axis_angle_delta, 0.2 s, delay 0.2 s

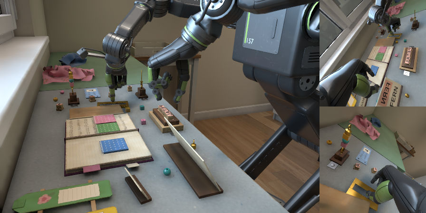R 543 -216 33, 0 1 -100, -15 -99 -1, 13, tips 15 27 125, 15 67 126, 6 43 74, -10 40 66, -21 39 60. L 478 158 149, -1 -1 -100, -76 65 1, 14, tips 15 -26 125, 15 -68 125, 6 -43 74, -10 -40 66, -22 -39 60. Base. Camera 681 650 330, -33 -87 -36, -94 34 2

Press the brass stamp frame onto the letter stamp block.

right position: 0.0 -0.2 -1.0; gripper: 1.3; thumb: 0.0 0.0 0.0; index: 0.0 0.0 0.0; middle: 0.0 0.0 -0.1; ring: 0.0 0.0 -0.1; little: 0.0 0.0 0.0
left position: 0.0 0.0 0.0; gripper: 1.5; thumb: 0.0 0.1 0.0; index: 0.0 0.0 0.0; middle: 0.0 0.0 0.0; little: 0.1 0.0 0.0
base: 0.0 0.0 0.0
